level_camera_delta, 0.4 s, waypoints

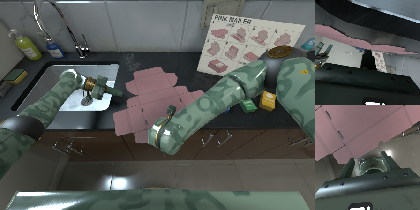R 25 498 197, 0 94 34, 100 1 0, 78. L -189 501 430, 88 47 1, -1 0 100, 0. Base. Head 0 54. Camera 1405, 0 81 58, 100 0 0

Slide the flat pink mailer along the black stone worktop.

R533500560504493501476 L505502487522522532501 B500500500 E500500
